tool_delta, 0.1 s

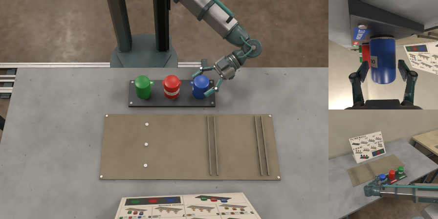R 115 1092 604, -81 34 -47, 50 0 -87, 74. Base. Camera 1167, -2 91 42, 100 2 0

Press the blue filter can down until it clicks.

R496500492500500500500
